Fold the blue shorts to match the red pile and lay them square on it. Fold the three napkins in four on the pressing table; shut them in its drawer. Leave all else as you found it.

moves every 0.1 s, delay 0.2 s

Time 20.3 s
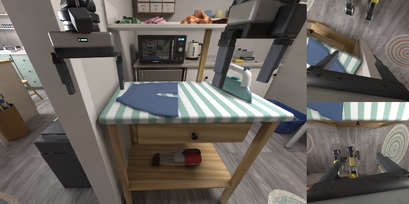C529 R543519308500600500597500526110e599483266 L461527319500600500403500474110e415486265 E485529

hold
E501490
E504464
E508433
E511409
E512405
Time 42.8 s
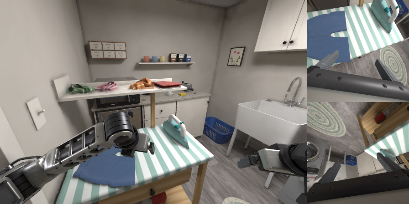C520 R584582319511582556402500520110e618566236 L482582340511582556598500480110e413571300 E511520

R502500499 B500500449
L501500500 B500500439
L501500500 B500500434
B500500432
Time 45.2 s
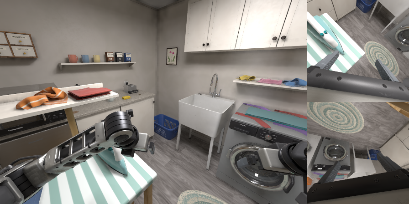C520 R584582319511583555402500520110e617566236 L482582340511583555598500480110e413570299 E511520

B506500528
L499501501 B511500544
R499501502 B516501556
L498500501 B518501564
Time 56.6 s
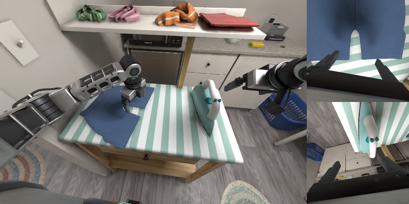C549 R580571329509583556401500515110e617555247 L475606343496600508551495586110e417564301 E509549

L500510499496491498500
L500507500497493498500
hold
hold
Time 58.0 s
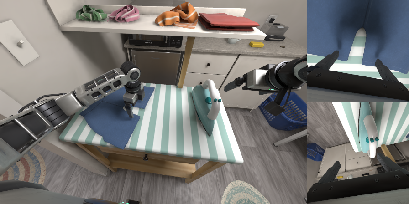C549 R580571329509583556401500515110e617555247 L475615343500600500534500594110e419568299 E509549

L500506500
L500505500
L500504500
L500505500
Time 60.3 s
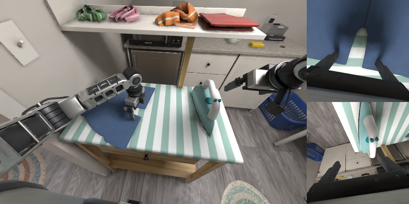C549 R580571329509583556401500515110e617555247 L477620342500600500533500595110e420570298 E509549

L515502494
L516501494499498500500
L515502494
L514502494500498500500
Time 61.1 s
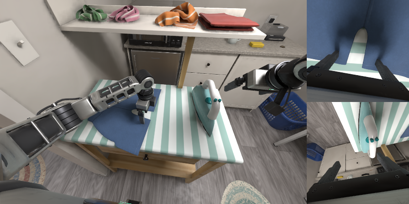C549 R580571329509583556401500515110e617555247 L489620338500600500528500596110e428572299 E509549

hold
hold
hold
L504501499500499500500
L507501498
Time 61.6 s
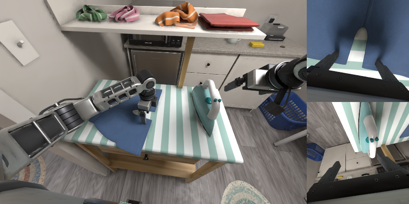C549 R580571329509583556401500515110e617555247 L490620337500600500528500596110e429573299 E509549

L511502497499499500500
L515502496499498499500
L517501495500497499500
L518502495500498500500
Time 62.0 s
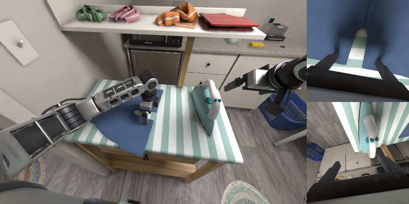C549 R580571329509583556401500515110e617555247 L493620337499600500527500596110e431573300 E509549

L519502495499498500500
L519501495499497500500
L519501495500497500500
L519502495500498500500
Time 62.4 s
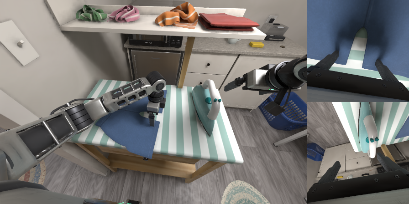C549 R580571329509583556401500515110e617555247 L500620335500600500523500597110e437573300 E509549

L519501494500498499500
L518501495500498499500
L517502495499498500500
L516501496499498500500
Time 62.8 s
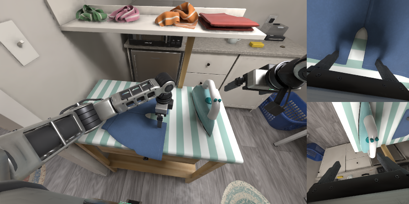C549 R580571329509583556401500515110e617555247 L508620333500600500519500598110e444574300 E509549

L513501497500498500500
L509501498
L504501498
L502501499
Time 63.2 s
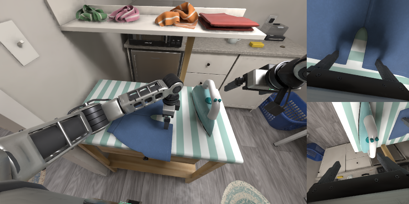C549 R580571329509583556401500515110e617555247 L515620331500600500516500599110e450573300 E509549

hold
hold
hold
L500494500
L499486500500500500497
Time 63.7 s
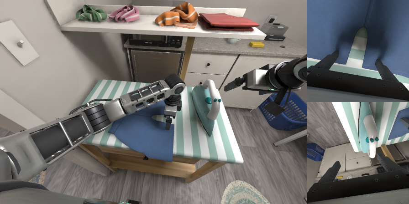C549 R580571329509583556401500515110e617555247 L516620330500600500516500599110e451573300 E509549

L497480502
L494479502500501502496
L491482504501503505500
L488486506502504506494e497486510
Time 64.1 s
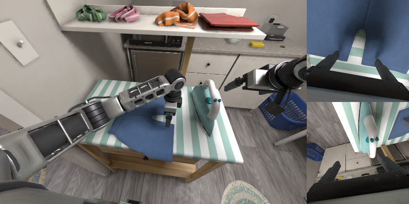C549 R580571329509583556401500515110e617555247 L515613331500600500516500599103e450572301 E509549

L484489508502505507500e492482512
L480489510502505508494e490480513
L477490512502505508500e487478514
L474491515502505507494e484475514
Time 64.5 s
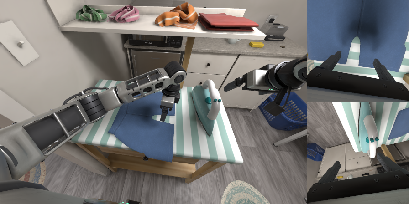C549 R580571329509583556401500515110e617555247 L509608334490599504523499597091e449566305 E509549

L471492518502505507500e481474512
L468493519502505507494e481478509
L464494521502504508500e481485505
L461494523502504508494
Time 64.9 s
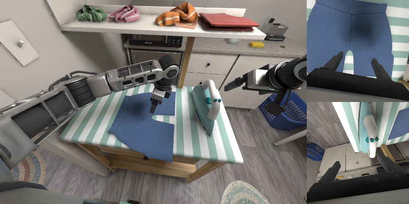C549 R580571329509583556401500515110e617555247 L497603341479597508530498595079e442555311 E509549

L458495525502505507500
L456496527502505507495
L455498527502504507500
L457498526502504507500
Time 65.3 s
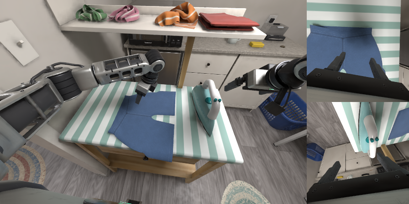C549 R580570329509583556401500515110e617555247 L479601351469594513537499593068e432550312 E509549

L466498521502503505500
L476499514501502503500
L487500508501501502500
L496500503501500501497
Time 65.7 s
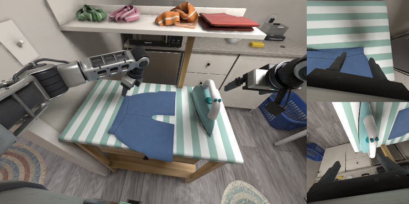C549 R580570329509583556401500515110e617555247 L462600361462591517542500591068e424547311 E509549

L501500500500500500497
hold
hold
hold
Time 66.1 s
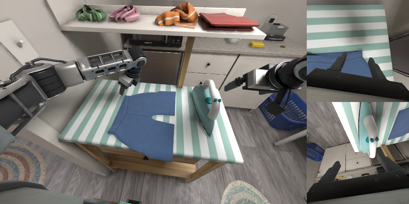C549 R580570329509583556401500515110e617555247 L460600363461590518542501591065e423546311 E509549

L503493497500498500500
L506486493500496499496
L510477490500494499500e502488503
L512470487500492499496e503479505
L514467486500492498500e504473506
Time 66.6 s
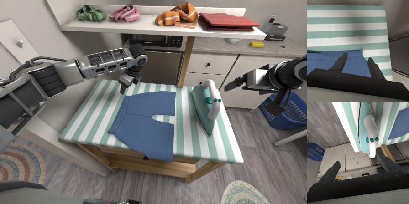C549 R580570329509583556401500515110e617555247 L462597361461591517540500592061e423545312 E509549

L513469486499492498500e504471505
L510475488499493499500e505475504
L507482492499495499500e505480503
L504491496e502489501
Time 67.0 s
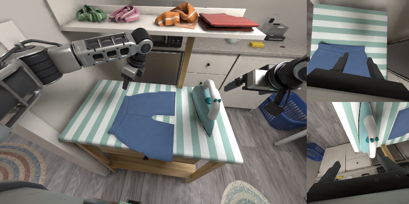C549 R580571329509583556401500515110e617555247 L467584355462592512529499596057e425535314 E509549

L501498499500499500497
L500501500500500500497
hold
hold
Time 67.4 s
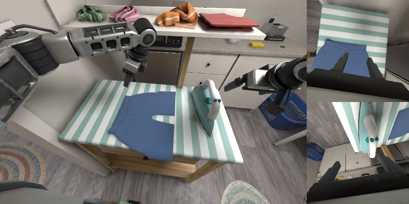C549 R580571329509583556401500515110e617555247 L469579353462592510524500597054e426529315 E509549

hold
B498500504
B491500514
B481500528
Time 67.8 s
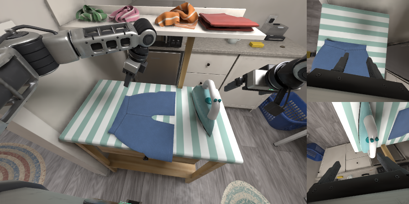C549 R580571329509583556401500515110e617555247 L469579353462592510524500597054e426529315 E509549

R498499499 L498499498 B472499543
B465498555
R499499500 L499499499 B459497563
L500499500500499500500 B455497568
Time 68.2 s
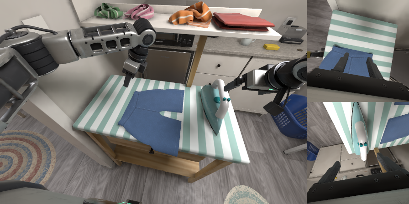C549 R579571329509583556401500515110e618555247 L469579353462592510524500597054e428529318 E509549

B454497571
B456497570
L500500500 B459498565
B464498556
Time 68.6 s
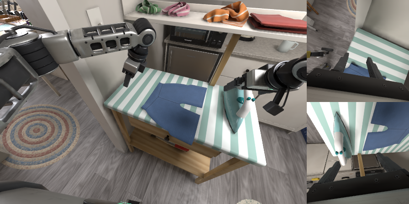C549 R579571329509583556401500515110e618555247 L469579353462592509523500597054e429529319 E509549

B470499545
B479499533
L502501501 B489500519
R502501501 B497500504
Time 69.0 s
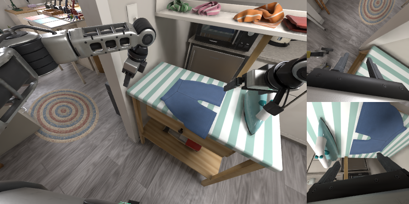C549 R579571329509583556401500515110e617556248 L469579353462592509523500597054e427529317 E509549

L502501502500501500500 B501500491
B501500481
B500500473
R501500499 B499500464
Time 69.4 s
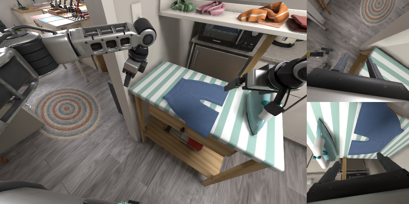C549 R580571329509583556401500515110e617555248 L469579353462592510524500597054e425529314 E509549

R501500499 L501500500 B499500455
B500500447
R500500499 B500500440
L500500500 B500500434
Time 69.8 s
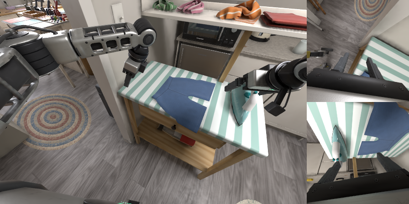C549 R580571328509583556401500515110e617555250 L469579353462592510524500597054e424529313 E509549

B500500430
R501500500 B500500426
L501500500 B500500423
B500500421
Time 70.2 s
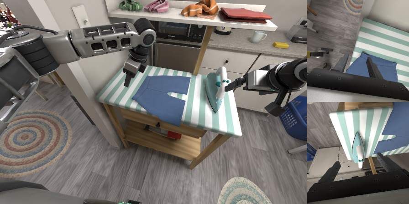C549 R580571328509583556401500515110e616555250 L469579353462592510524500597054e423529313 E509549

B500500421
B500500422
B500500425
B500500428
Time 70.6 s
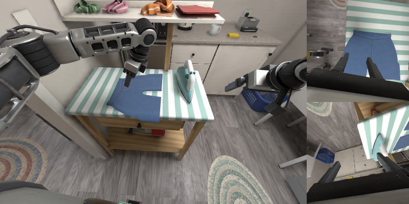C549 R580571328509583556401500515110e616555250 L470579353462592510524500597054e424529312 E509549

B500500432
L499500500 B500500438
B500500445
R499500500 B500500452
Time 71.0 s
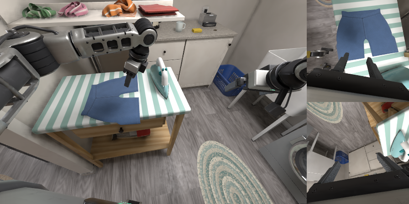C549 R580571328508583556401500515110e617555250 L470579353462592510524500597054e424529313 E509549

B500500460
B500500469
R499500501 L499500500 B500500479
B500500489
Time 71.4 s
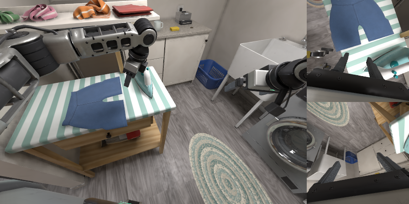C549 R580571328508583556401500515110e617555248 L469579353462592510524500597054e425529314 E509549

R499500501 L498500500 B502500500
B509500513
B519500528
R499501502 B529501542
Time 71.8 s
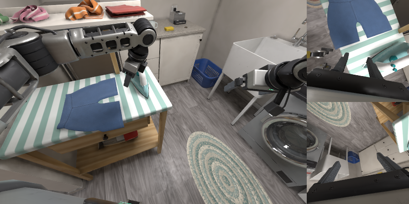C549 R580571329508582556401500515110e617555247 L469579353462592510524499597054e426530315 E509549

B537502553
R499500502 L499501501 B542502562
L498501500 B546503568
B547503570
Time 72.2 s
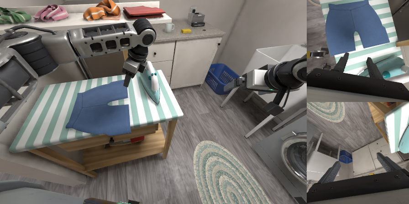C549 R579571329509582556401500515110e617555242 L469579353462592510524499597054e427529314 E508549

R499500500 L499500500500499500500 B546503568
B543503563
B537502554
L501500500 B528501543
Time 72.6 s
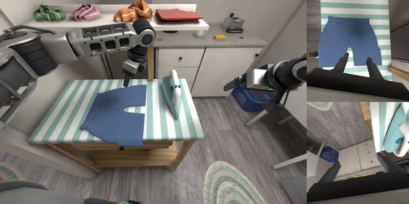C549 R579571329509583556401500515110e617555242 L468579353462592510523499597054e427530313 E509549

B519501529
R501499497 B509500514
L501499499500501500500
R502500498
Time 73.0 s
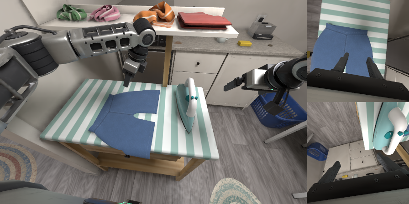C549 R579571329509583556401500515110e617555246 L469579353462592509523500597054e426530314 E509549

hold
hold
hold
hold
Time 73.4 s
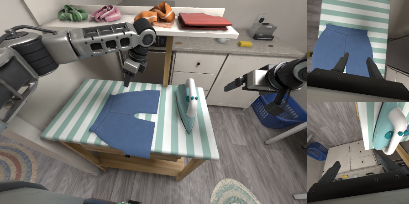C549 R580571329509583556401500515110e617555247 L469579353462592510524500597054e426530315 E509549

hold
hold
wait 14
B500500506
B500500520
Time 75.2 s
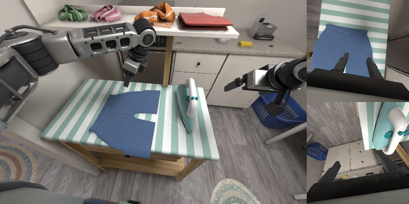C549 R580571329509583556401500515110e617555247 L469579353462592510524500597054e426530314 E509549

L499500500 B500500538
R498500501 B500500552
L498500500 B500500561
B500500563
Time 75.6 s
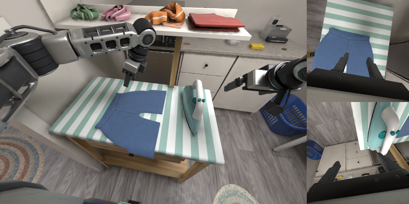C549 R580571329509583556401500515110e617555245 L469579353462592510524500597054e427530316 E508549

B500500561
B500500552
B500500539
L501500500 B500500522
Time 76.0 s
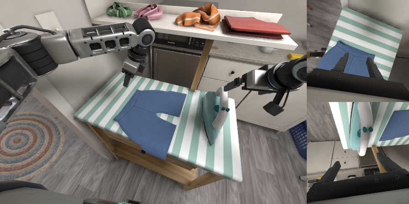C549 R580571329509583556401500515110e617555245 L469579353462592510524500597054e427530316 E509549

R501500499
R502500499 L502500500
hold
hold
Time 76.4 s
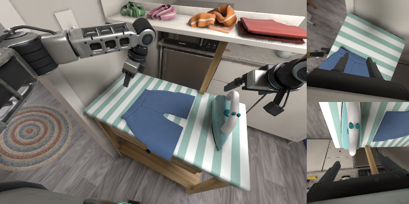C549 R580571329509583556401500515110e617555248 L469579353463592510524500597054e425530314 E509549

hold
R497500500500502501500 L500500500500501500500
R494500501499505503496 L501500500e499494500
R491500502498508504500 L501500500500502499500e498491500
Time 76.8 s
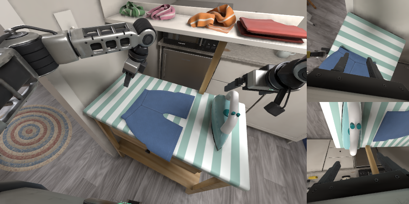C549 R580571329509583556401500516110e617555247 L469579353462592510524500597054e426530314 E509549

R488501502498511506497 L502500501500503499500e499494500
R486501502498513507500 L501501501499504500500e499495500
R485501502497514507496 L502502501499504500500
R485501502497514507500e489503520 L502502501500504499500
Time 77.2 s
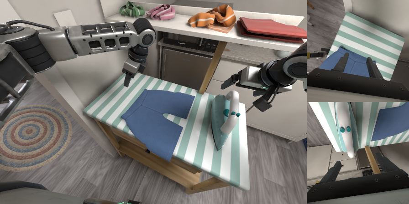C549 R575571329510585552405493529103e614558252 L470579353463592511528500596054e425527314 E509549

R485502502497514507497e492498518 L502503501500504499500e499498500
R486501502497514508500e493495516 L502502502500504499500
R486501503497513508497e494493514 L503502502500504499500
R486502502497513507500e494492514 L503504503499504500500
